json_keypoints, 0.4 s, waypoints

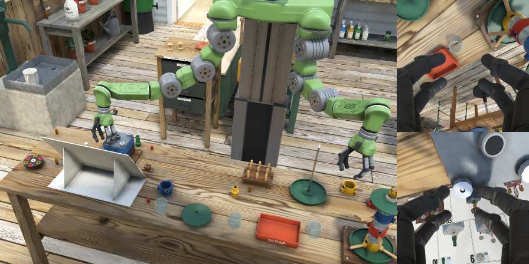R 393 -684 145, 18 -4 -98, 26 97 0, 32, tips 19 -24 147, 18 24 147, -18 23 146, -18 -24 147. L 488 420 311, 17 -12 -98, 58 81 0, 44, tips 18 30 146, 18 -30 147, -18 -29 146, -18 30 147. Base. Camera 1712 160 1270, -78 -22 -58, -28 96 1
{"right": {"points": [371.6, -679.1, 263.4, 386.9, -709.4, 145.4, 400.1, -659.3, 145.6], "thumb": [18.6, -23.6, 146.7], "index": [18.4, 24.2, 146.7], "middle": [-18.4, 23.3, 146.3], "ring": [-18.4, -24.4, 146.9]}, "left": {"points": [467.8, 434.5, 428.9, 506.3, 446.1, 311.5, 469.3, 394.5, 311.4], "thumb": [18.4, 30.0, 146.3], "index": [18.4, -29.6, 146.7], "middle": [-18.4, -29.5, 146.3], "ring": [-18.4, 29.7, 146.7]}, "base": [0.0, 0.0, 0.000]}

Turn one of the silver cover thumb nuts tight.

{"right": {"points": [371.9, -679.1, 258.7, 387.4, -709.8, 140.9, 400.7, -659.7, 141.0], "thumb": [18.6, -23.5, 146.7], "index": [18.4, 24.3, 146.8], "middle": [-18.4, 23.6, 146.4], "ring": [-18.4, -24.3, 146.9]}, "left": {"points": [468.2, 434.3, 428.7, 506.8, 446.1, 311.3, 469.5, 394.3, 311.2], "thumb": [18.4, 30.4, 146.2], "index": [18.4, -29.9, 146.2], "middle": [-18.4, -29.3, 146.4], "ring": [-18.4, 29.6, 146.4]}}
